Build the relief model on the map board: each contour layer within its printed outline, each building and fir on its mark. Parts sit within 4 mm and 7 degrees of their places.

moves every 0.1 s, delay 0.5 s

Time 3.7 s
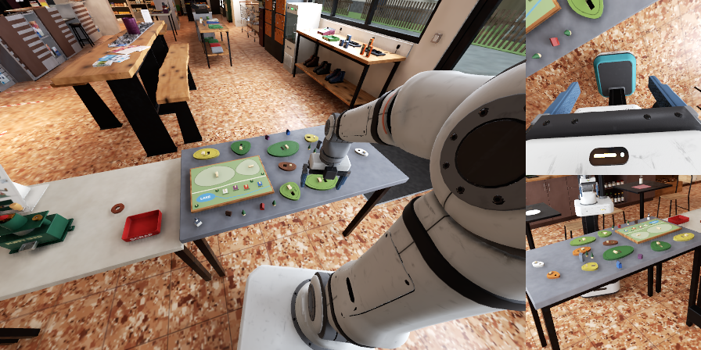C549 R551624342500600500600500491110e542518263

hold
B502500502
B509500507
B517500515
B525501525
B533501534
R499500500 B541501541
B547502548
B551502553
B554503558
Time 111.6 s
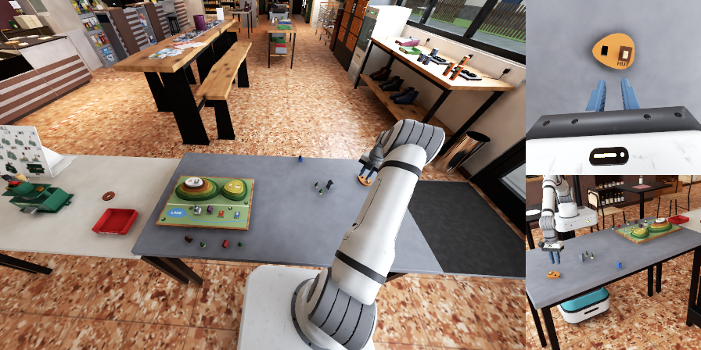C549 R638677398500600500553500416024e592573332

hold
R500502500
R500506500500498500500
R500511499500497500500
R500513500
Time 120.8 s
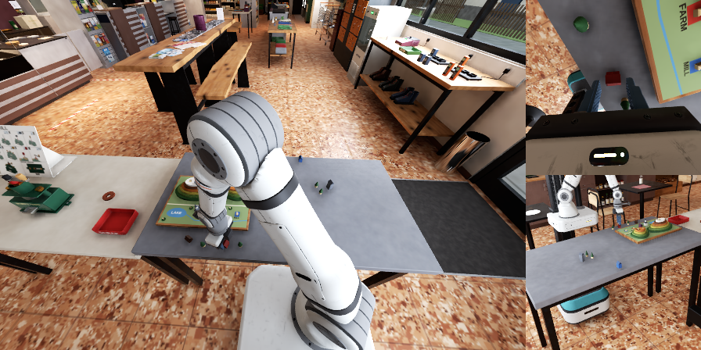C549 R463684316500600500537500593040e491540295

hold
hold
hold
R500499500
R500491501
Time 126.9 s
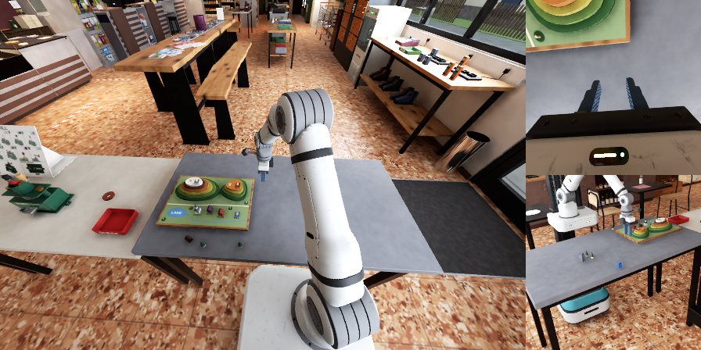C549 R510672401500600499508501600040e525553332

R548502542
R548503542
R545506539
R542508536
R532511527
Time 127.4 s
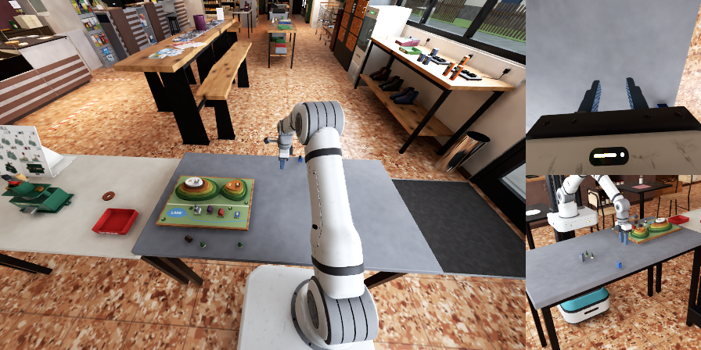C549 R535672423500600499508501600040e538566344

R521512518
R509509509
hold
hold
hold
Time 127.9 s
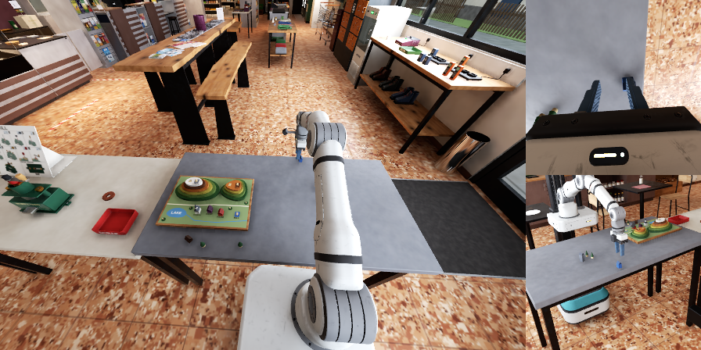C549 R557676442500600499508501600040e549589354

R500499500
R500500500
R500504500
R499509501500499500500
R499514501
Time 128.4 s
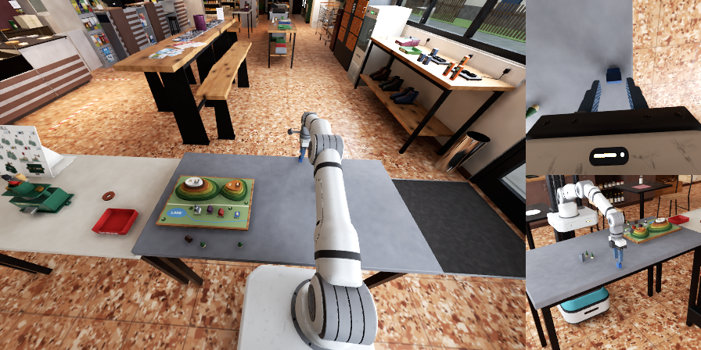C549 R559678444500600500508500600040e550594355

R499516500
R500516499
R500514500500500500477
R500510500
hold
hold
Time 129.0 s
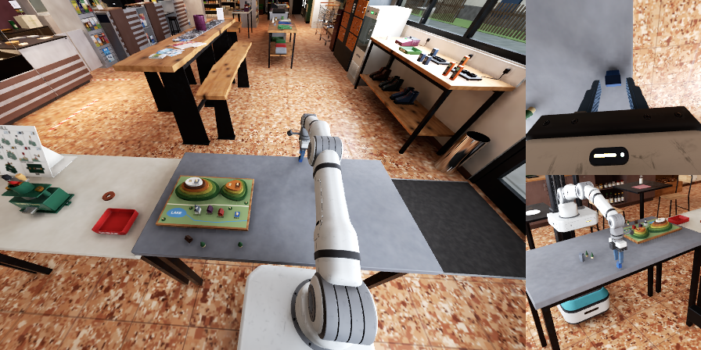C549 R559682444500600500507500600040e550597356

hold
hold
hold
hold
R500498499
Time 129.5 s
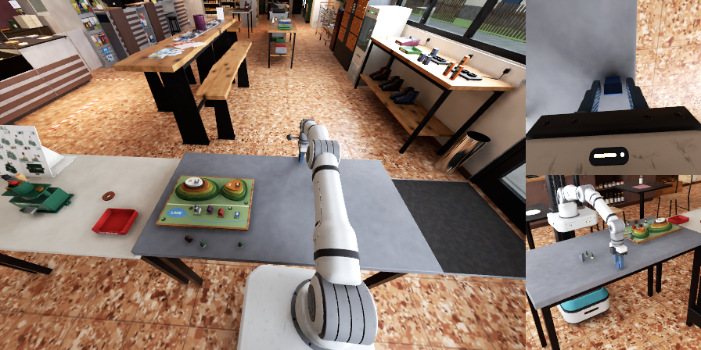C549 R559687444500600500507500600036e550600357

R498490498
R495480495
R483474482
R470475467
R460481456
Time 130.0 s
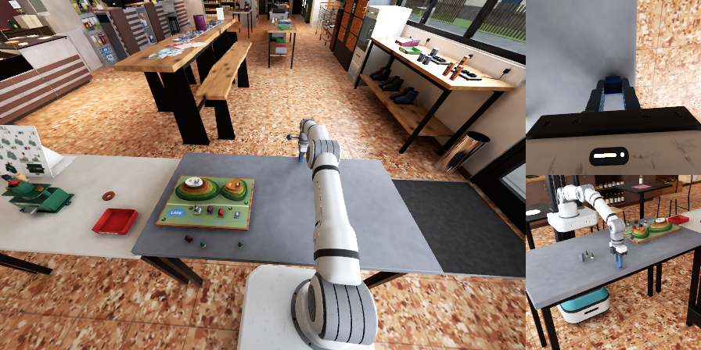C549 R559687444500600500507500600025e550600356

R455489451
R454496449
R453498448
R453498448
R453498449
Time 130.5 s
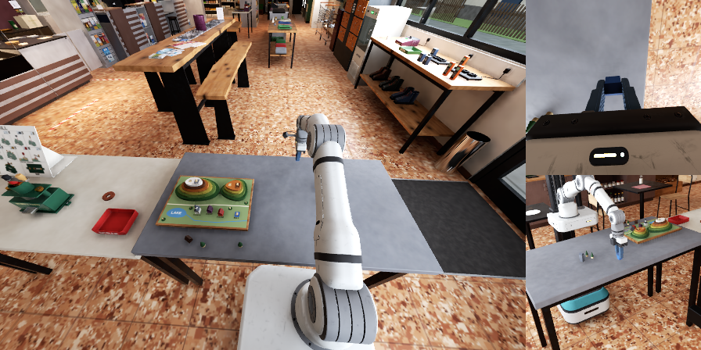C549 R546676430500600500507500600025e545577350

R454497449
R454494449
R453493449
R453493450
R453494450
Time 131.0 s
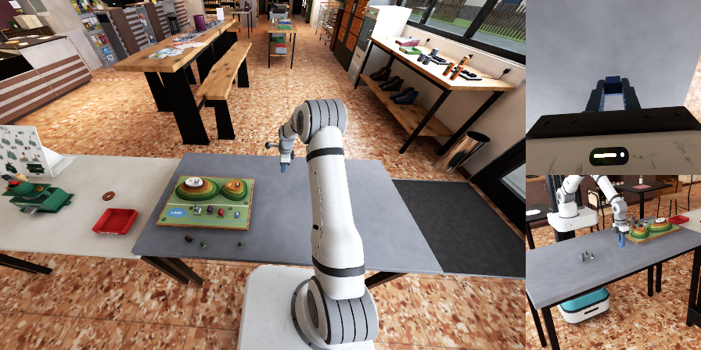C549 R524675407500600500507500600025e532556336

R454494450
R453495449
R453497449
R455501451
R458506454
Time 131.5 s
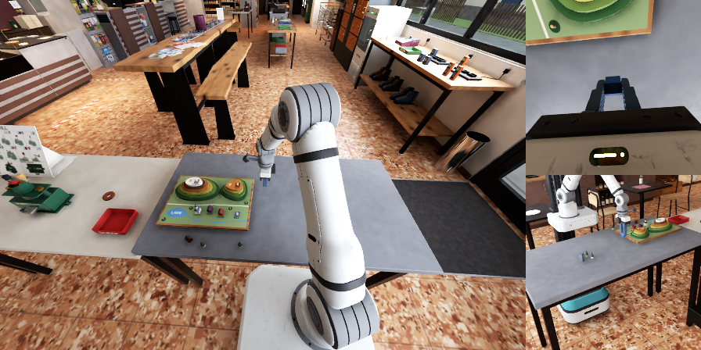C549 R498672378500600500507500600025e519544322

R468512466
R480516479
R491512491
hold
hold
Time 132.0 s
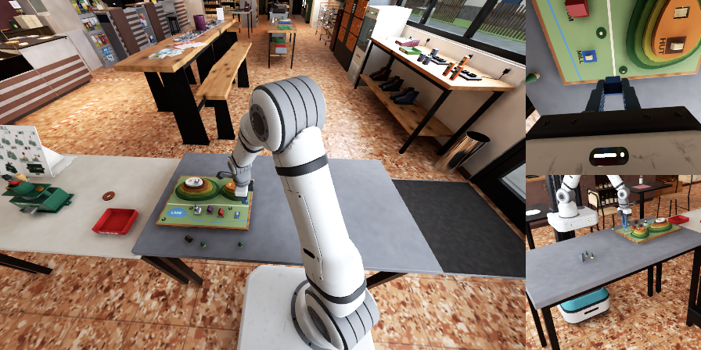C549 R477672355501600500507500600025e507539309

hold
hold
R500502501
R500505500
R500506500
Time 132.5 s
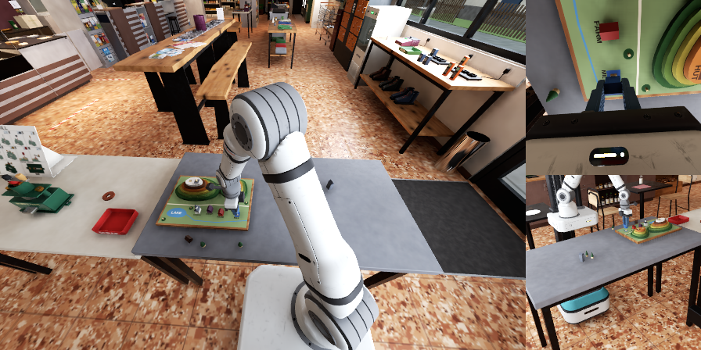C549 R472676350500600500507500600025e503540308

R500506500
R500505500
R500506500
R500506500
R500506500
R500505500
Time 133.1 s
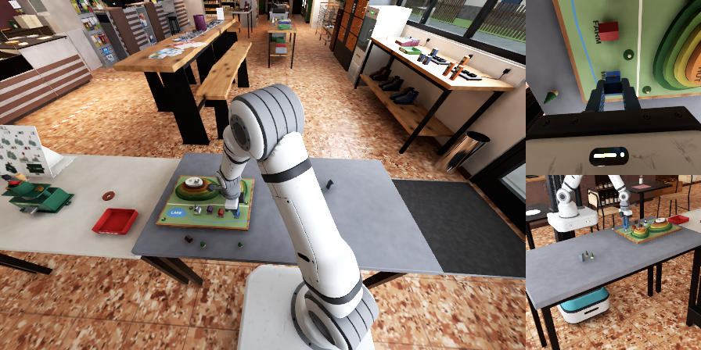C549 R472679350500600500507500600025e502542310

R500506500
R500505500
R500503500
hold
hold
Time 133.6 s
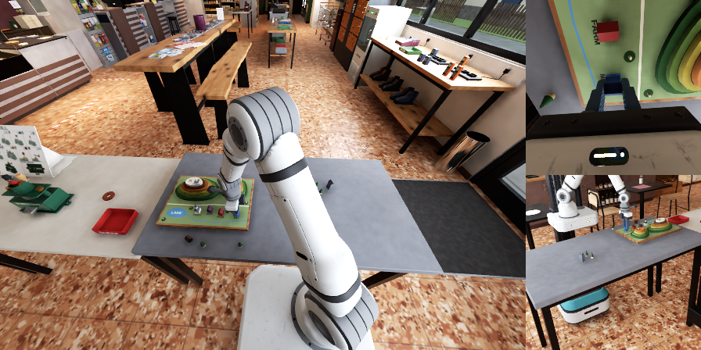C549 R472682350500600500507500600025e501543311

R500501500500500500510
hold
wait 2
R500498500
R501488500
R501478497500502500500
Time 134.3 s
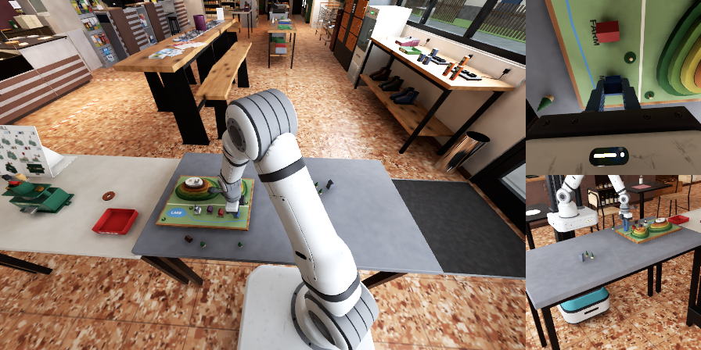C549 R472683350500600500507500600032e500544312

R503469486500507500500
R505468471500514500497
R508480454500523500500
R510496443499530500500
R510508441499531500500
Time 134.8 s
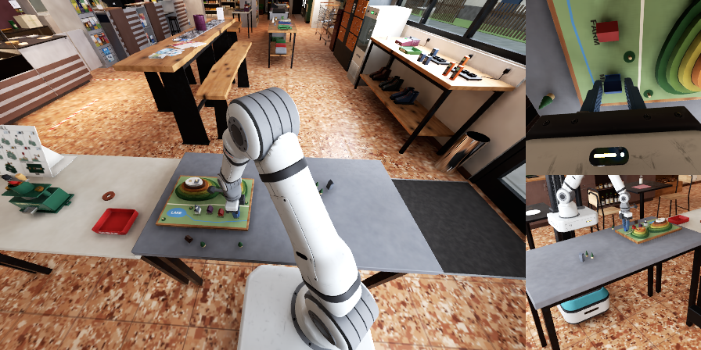C549 R472679349500600500508500600035e502542309

R510513448500528500500
R508516462500521500500
R504515477499513500500
R501510489499506500500
hold
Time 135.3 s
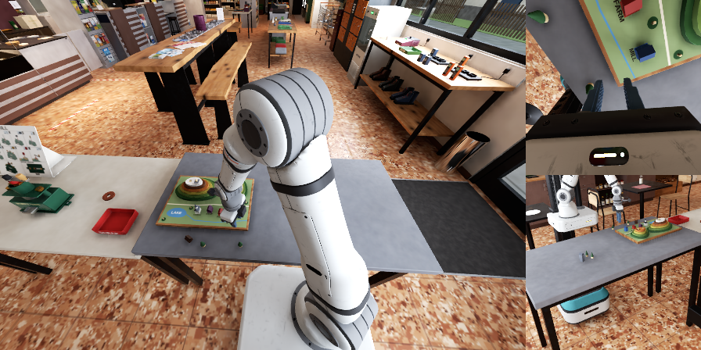C549 R476672327500600500547500588032e506531294

hold
hold
R501505500
R501511500
R501520500
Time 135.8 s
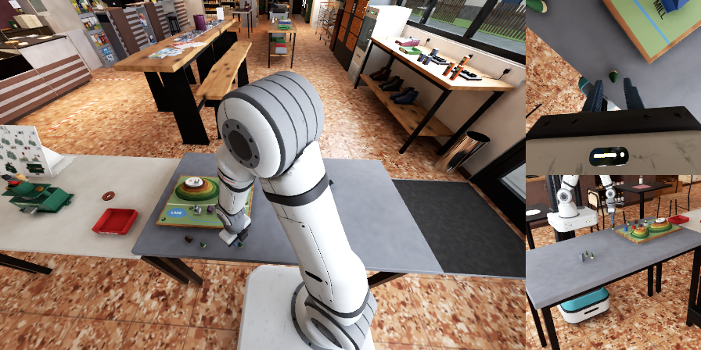C549 R478677315500600500565500576032e503532292

R500526500
R500524500
R500517500500500501478
R500509500
hold
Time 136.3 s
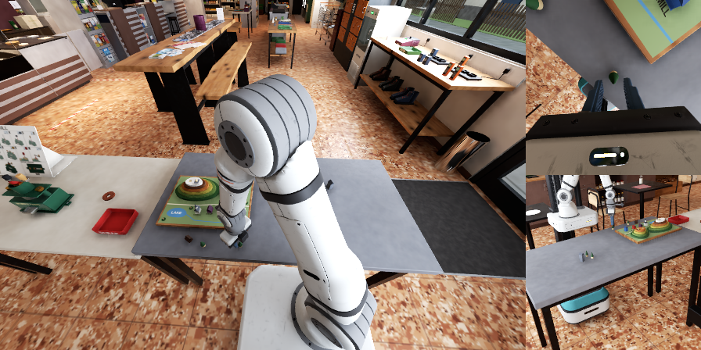C549 R478683315500600500565500576032e500535295

R500500500
hold
hold
R500498500
R499488500500500500493
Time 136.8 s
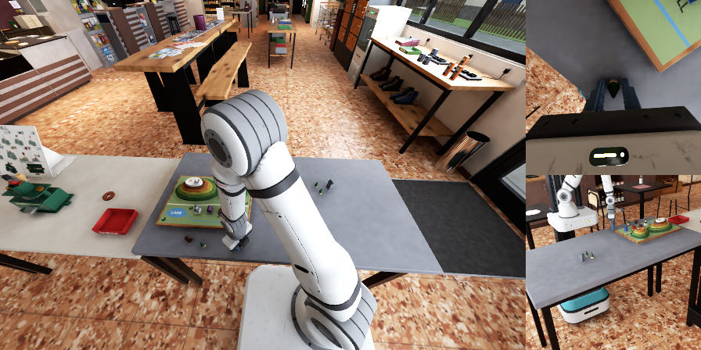C549 R478689315500600500565500576018e494540300

R496477503
R483469512
R467467522
R454473532
R447482536
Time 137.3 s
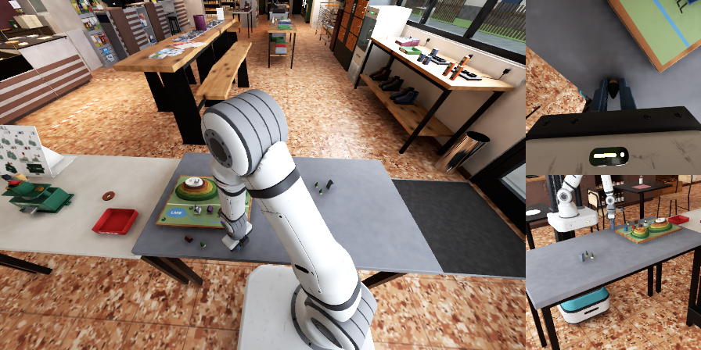C549 R478688315500600500565500576017e496539299

R444490538
R443493539
R445489538
R446484538
R445485538
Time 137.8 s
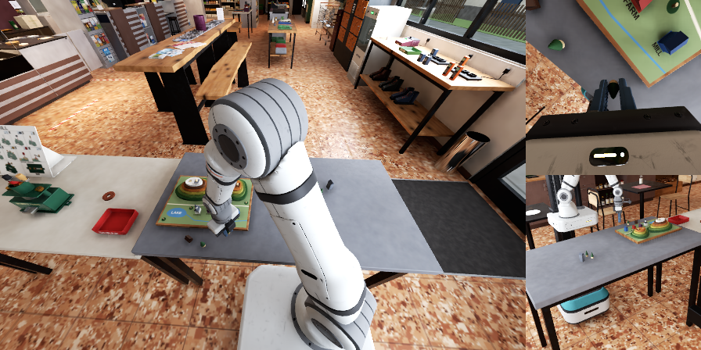C549 R461674327500600500565500576017e497536296

R445492537
R451507533
R461520527
R478528516
R492528506
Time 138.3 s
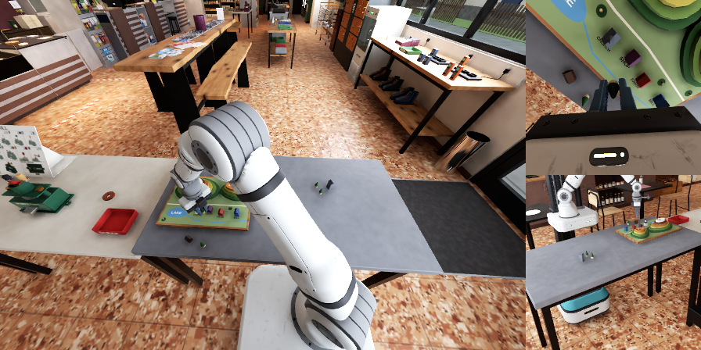C549 R432668347500600500565500576017e486548303

R500518500
hold
hold
hold
R500501500
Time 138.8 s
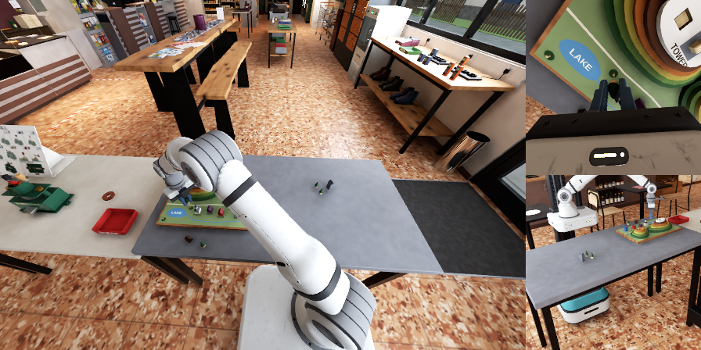C549 R416677358500600500565500576017e475564311

R500503500
R501505500
R501506500
R501506500
R500506500
R500506500
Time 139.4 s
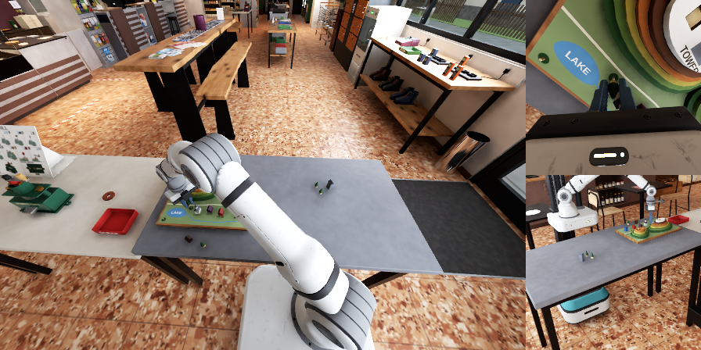C549 R416679359500600500565500576017e474565311

R500506500501500501500
R500506500
R500506499500500500500
R500506500
R500505500
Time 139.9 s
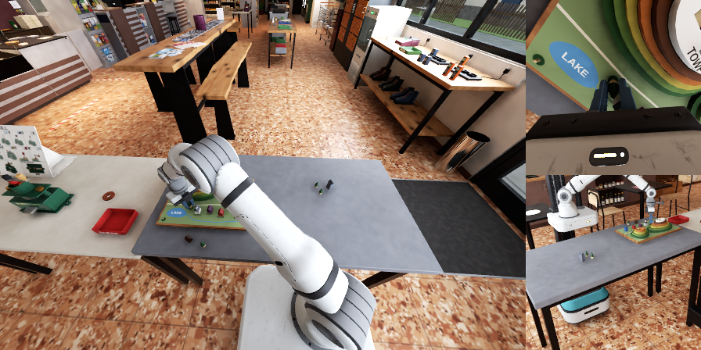C549 R416682359500600500565500576017e474567312

hold
hold
R500501500500500500511
hold
hold
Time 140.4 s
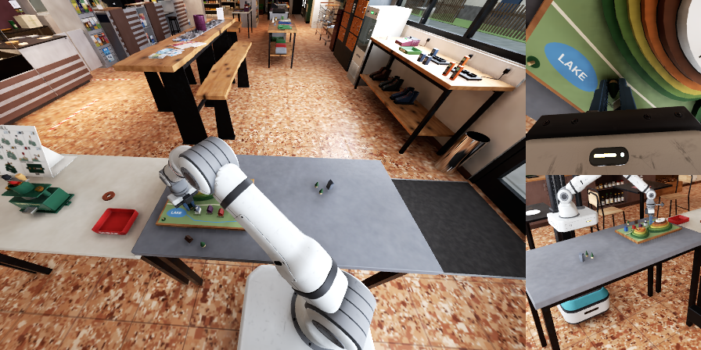C549 R416685359499600500565500576017e473569313

hold
hold
hold
R500496500
R500486500
R501472498500500500505
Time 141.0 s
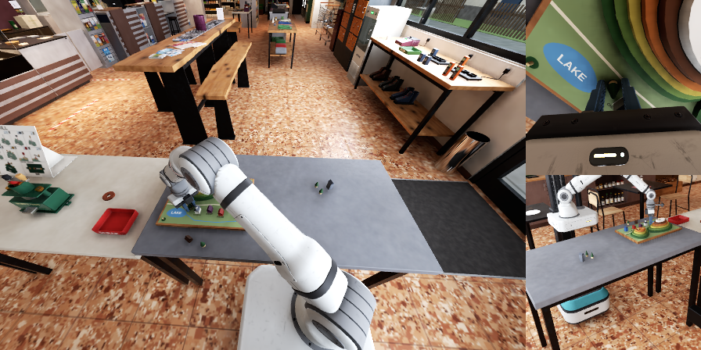C549 R416685359499600500565500576028e473569313

R504458493
R510455482
R519469464
R528489447
R532505440
R532512441
